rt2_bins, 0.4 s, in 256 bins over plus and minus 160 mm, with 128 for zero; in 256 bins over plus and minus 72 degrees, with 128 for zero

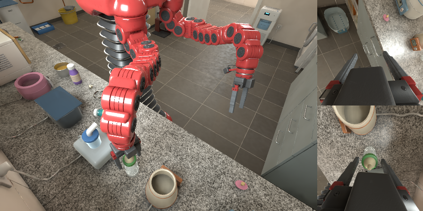R 489 -606 128, 0 0 -100, -25 -97 0, 68. L 711 -154 166, 28 -37 -89, -29 -91 29, 80. Camera 705 -738 703, -38 53 -76, 79 61 3

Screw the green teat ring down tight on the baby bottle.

0 129 128 128 128 128 189 38 131 79 124 119 115 122 0
